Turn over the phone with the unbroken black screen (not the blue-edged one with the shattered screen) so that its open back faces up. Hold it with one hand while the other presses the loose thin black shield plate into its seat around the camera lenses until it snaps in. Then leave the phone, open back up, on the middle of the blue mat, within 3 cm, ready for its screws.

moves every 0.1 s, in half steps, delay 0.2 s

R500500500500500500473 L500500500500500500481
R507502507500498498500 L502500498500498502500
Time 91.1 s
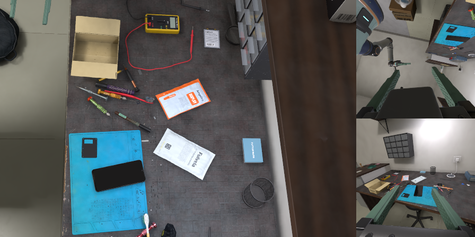C566 R423817319589519541538519409080e344872293 L441814448493534406595532505080e390837520

R521506516503496492500 L503502494499496506500
R543514532505492484500 L507506491501494514500
R566522550506488478500 L511510485500490522500
R583526563506484472500 L516512477500484528500
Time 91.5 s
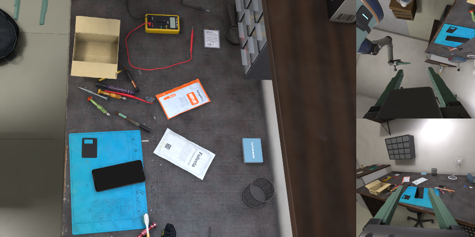C566 R426818321589515543540518410057e344873294 L441814448494534406593535507061e389837520

R588528568509482469500 L518514473499482532500
R592530570511482469500 L518516473499480536500
R594530570511482467500 L521518472499480538500
R592530568509484467500 L520516474499480538500
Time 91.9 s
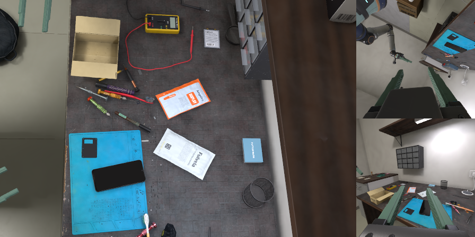C566 R444824335584495554554513417053e349882302 L445817443497533405582555517061e390837520

R591530566509484471500e575534585 L520516474499480536500
R583534565504488480500 L519514471497480536500
R567540558499496494500 L519516471497480536500
R550548548493506513500 L519516471497480538500
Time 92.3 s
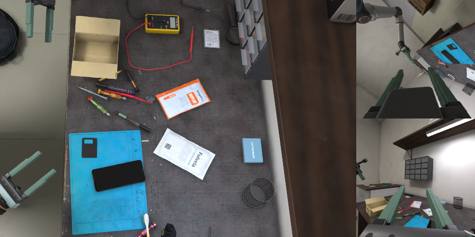C566 R464831350573473563567505426053e363891318 L449820437503532405560576527061e391838519

R533554539485516533500e502488478 L520516474495480538500
R519556532480520542500e502486474 L518514473495482538500
R514556529480524546500e519490494 L518516473495482538500
R516558525478526548500e537492513 L521516472495480538500
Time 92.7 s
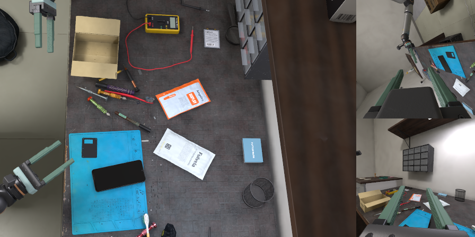C566 R474841361579488560561508421053e369890322 L453824430508530405531590531061e392839518

R514556523478526548500 L521514472495480538500
R512556523480526548500 L521514472493482538500
R512558523480526548500 L520516474493482538500
R510556523480524548500 L520516474493482536500
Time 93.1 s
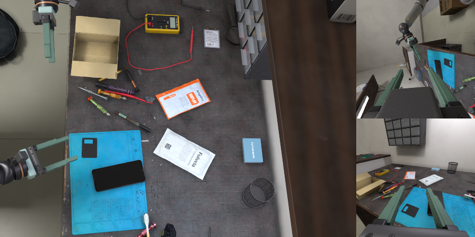C566 R477854367586527544542513410053e376888323 L458827424513529405500596529061e393839516

R508556523480524548500e570456528 L519514471493482536500
R506556525478524548500e571442516 L519516471491482537500
R504558524480524546500e567436514 L520516474491482537500
R508560519482520541500e553444513 L518516475491484533500
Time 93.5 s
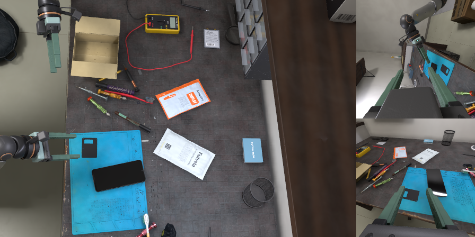C566 R479866373576562522520510403053e390881330 L462831418518528405470593521061e395839513

R515564515487514531500e539454509 L516512477491486529500
R515556509492508519500e522470500 L511510485494490522500
R514544503497504508500e509482491 L507506491497492514500
R510526501500502502500e503490490 L503502494499496508500
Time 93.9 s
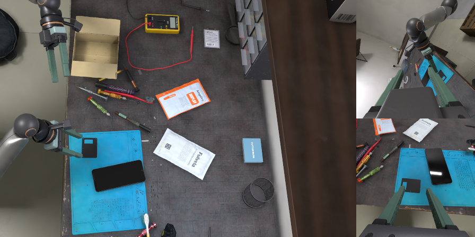C566 R481879377558582504505501400053e402869333 L466834413522526406446583511061e397839511

R504510500
L500500500500500500500
hold
R500500500
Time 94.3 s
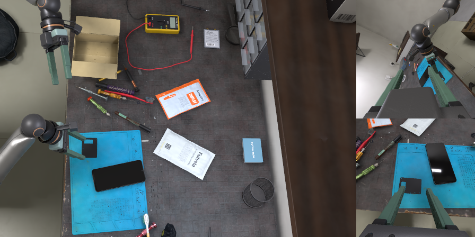C566 R483884377556583502504500400053e404866332 L466834412523526406441581508061e398838510

R502506502
R506514503e500498496
R510526505e503492492
R514532505500498500500e503490490
R512532505e503492492
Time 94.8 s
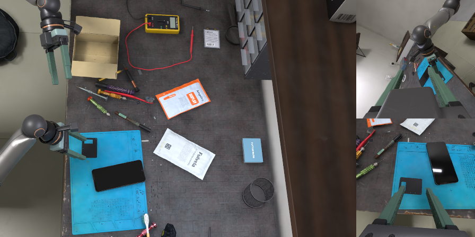C566 R484886378556583502504500400053e404866331 L466834412523526406442581508061e398838510

R510526505e503494494
R506516503e500496498
Re500498500
hold
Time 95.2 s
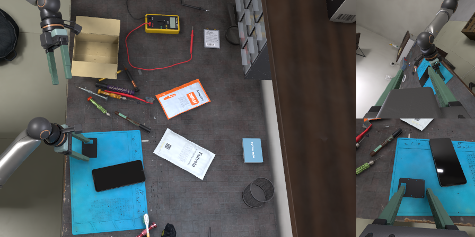C566 R486893379556583502504500400053e404865330 L466834412523526406442581508061e398838510

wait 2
R500504500
R500506500
R500508500
hold
R500510500
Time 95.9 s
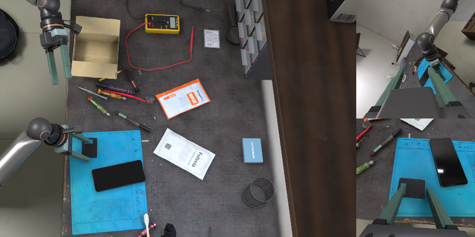C566 R487893379556583503505500400053e404864330 L466834412523526406442581508061e398838510

hold
hold
R500510500498500502500
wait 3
R500510500500500502497
hold
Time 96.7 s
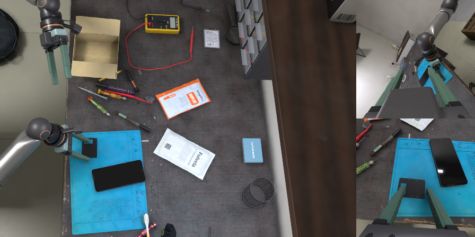C566 R487893379556583503505500400053e404864330 L466834412523526406442581508061e398838510

hold
R500510500498500502497
hold
hold
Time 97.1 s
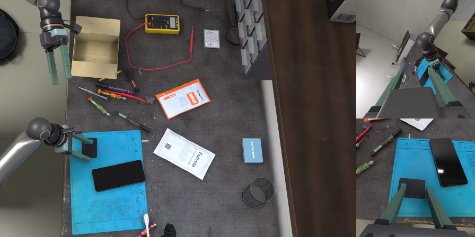C566 R487893379556583503504500400049e404864330 L466834412523526406442581508061e398838510

R498512500500500502496
R494512495500500502509
R489512491
R483512486
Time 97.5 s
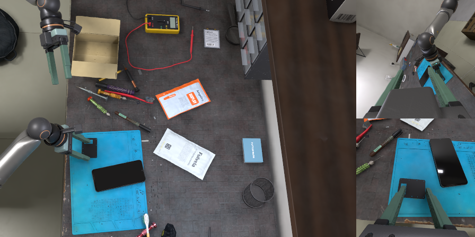C566 R487893379557582503504500400049e404864330 L466834412523526406442581508061e398838510

R481512484
R479512482
R479512482
R483512485
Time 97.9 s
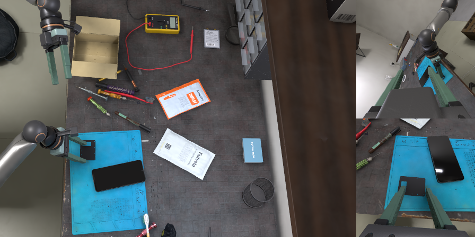C566 R484893376557582503505500400049e402865326 L466834412523526406442581508061e398838510

R489512489
R493512493
R496512496
hold
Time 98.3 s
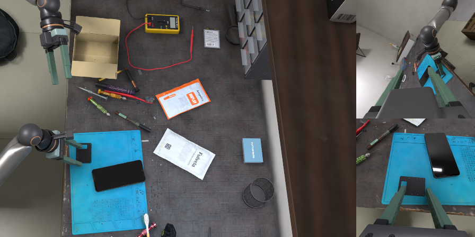C566 R481893374557582503505500400049e400866323 L466834412523526406442581508061e398838510

hold
R498508498498500502510
R498502498498498502504
R500494500500496498500
R502484500503494492500
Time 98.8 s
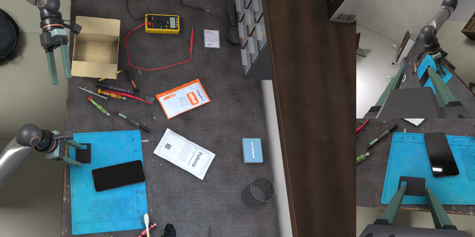C566 R481893373557582502504500400054e400866323 L466834412523526406442581508061e398838510

R504476502506488480500 L500500500
R504476504511482471500
R506480505513478465500
R506480505513476461500
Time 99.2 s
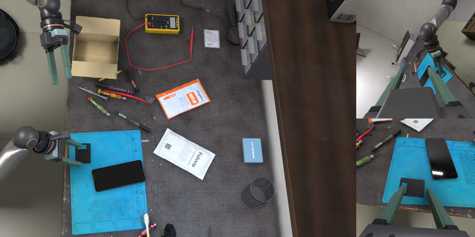C566 R481890374562578507510501401053e398866319 L466834412523526406442581508061e398838510

R504478504514474459500
R501476506514472457500
R501476506516474457500
R499478506516474459500
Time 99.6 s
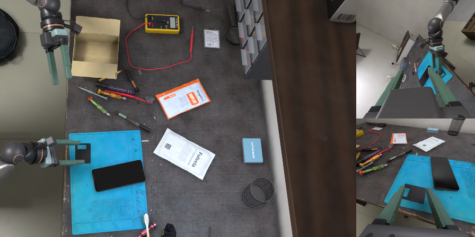C566 R482885374578556526528505404053e387870309 L466834412523526406442581508061e398838510

R500478504513476461500e461512483
R500480504511478465500e470514493
R500484504508484475500e482508496
R500488502505490484500e492502495
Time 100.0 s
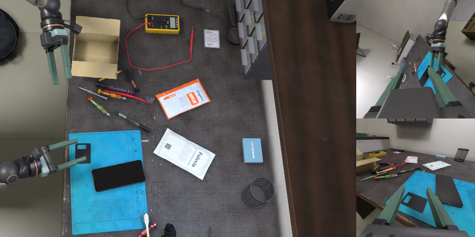C566 R482880375584527546548503412053e376872302 L466834412523526406442581508061e398838510

R500494500505494492500
R500500500
hold
hold
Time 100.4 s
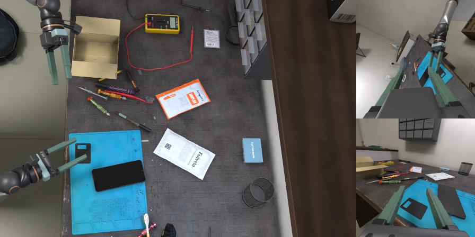C566 R482878375583513555555500417053e374873301 L466834412523526406442581508061e398838510

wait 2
R498498504500498498500
R495498508500496498500
R493496511500494498500e500502502
R493494515502494498500e500504504
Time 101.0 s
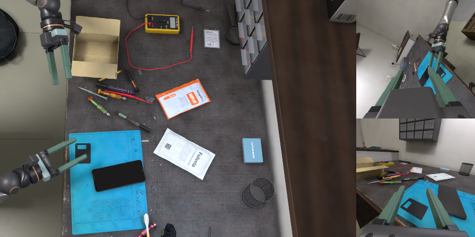C566 R482878376582512556556500417053e374873301 L466834412523526406442581508061e398838510

R490492519504492496500e500500502
R488488519505490494500e502498500
R488486519505490494500e502498498
R488482519505492494500e502498498
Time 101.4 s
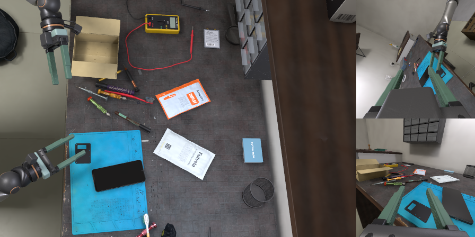C566 R480876379580510560560500420053e374873302 L466834412523526406442581508061e398838510

R488480517507494493500e502496498
R491478513509494491500e502496498
R495478510509496491500e502496498
R497478506507500491500
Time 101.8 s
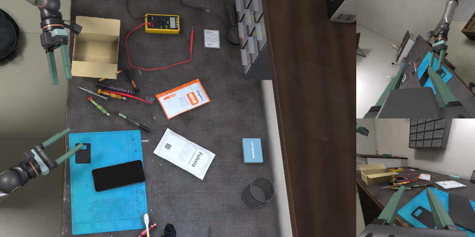C566 R477873383576504565565500424053e374872301 L466834412523526406442581508061e398838510

R500480502507502493500
R504482496506504495500e504494496
R509486493506508495500e504492496
R509494489504510496500e502496498
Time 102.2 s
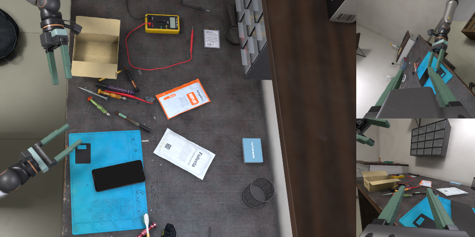C566 R477868384575495565566500425053e375872302 L466834412523526406442581508061e398838510

R511498485502512498500e502498500
R514504483500512502500e502498500
R513510485498512504500e504498500
R513516485495512506500e504498498
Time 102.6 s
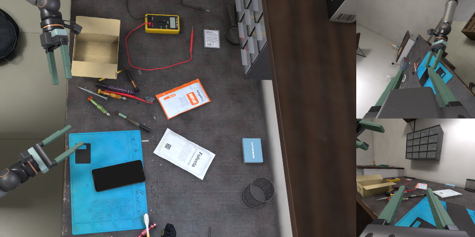C566 R479866382580490560560501420053e376871301 L466834412523526406442581508061e398838510

R511520485495512508500e502496498
R509524485493510509500e502496500
R509526489493508509500e502498500
R507526491493506509500e502500500
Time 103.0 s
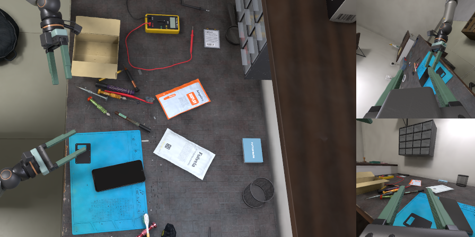C566 R482869379585495553553502415053e376870301 L466834412523526406442581508061e398838510

R503524492493506507500
R501520494493504507500
R500518496495504508500e502496498
R500512498e500504502
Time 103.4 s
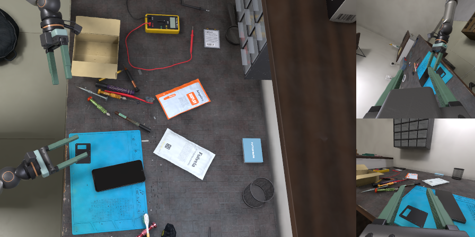C566 R483875377588504548548500412053e376870301 L466834412523526406442581508061e398838510

R500510500498500504500e500504502
R502504498498500502500
R500500500
hold
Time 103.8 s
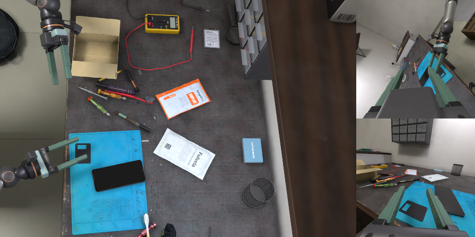C566 R483878376588509546547500412053e377870301 L466834412523526406442581508061e398838510

hold
hold
R500500500500502500500 L502502496497498506500
R500502500500506500500 L507506491495494512500
R502504502500510498500 L514512483492490521500
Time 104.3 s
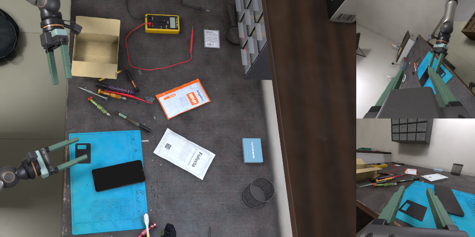C566 R483878376588509546546500411053e377870301 L466834412523526406442581508061e398838510

R502504502500514498500 L518514477489486531500
R502506500500520498500 L520518474489484537500
R504508500500526498500 L521520470486482541500
R504510502502528498500 L523522468484480543500
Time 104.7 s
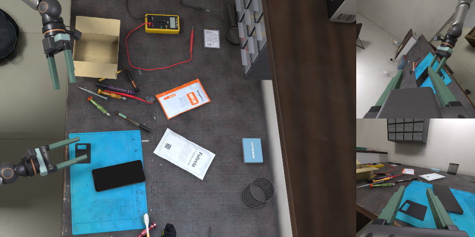C566 R483879376591508540540500408053e376874304 L469837408525525407429571499061e399839508

R504508500502530498500 L523520468484480543500
R502512500500528498500 L523520470484482541500
R504514500500524498500 L523520468482482541500
R506516501500518498500 L523520468482482541500
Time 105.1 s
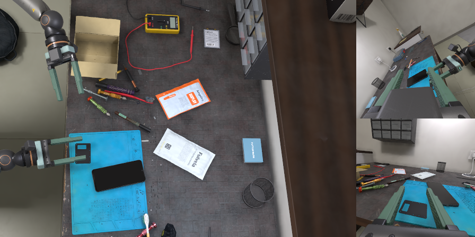C566 R484880376598507521521500402053e375883313 L474841402531523408412544482061e402838504

R506514501500512498500 L523520470482482541500
R506514501500508500500 L521520472483484539500
R506512501 L518516475483486533500
R504510500 L514512481488488523500
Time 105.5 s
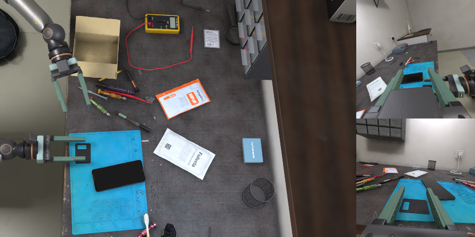C566 R485884376600505506506500400053e375888322 L479846395536521409407512466061e405838498

R502506500 L509510489493494515500
hold
L502502500500498502500
hold
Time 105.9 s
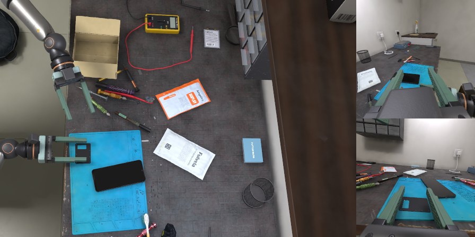C566 R486886376600506505505500400053e375889324 L482848390540520410410491458061e407838494

hold
R506506501500500500522 L500500500
R510512499
R514518499502498500500
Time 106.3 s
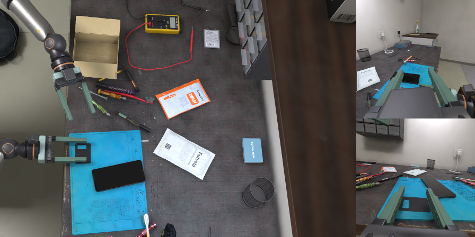C566 R486886376600506505505500400053e375889324 L482849390540520411410490457061e407838494

R518522500
R516518501500498500500
R512514501500498500500
R506508501500498500500
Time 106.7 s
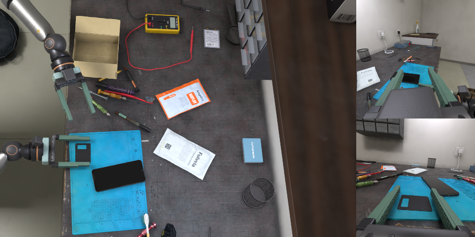C566 R489890376600506506506501400075e376889325 L482849390540520411410490457061e407838494

hold
hold
hold
R500502500
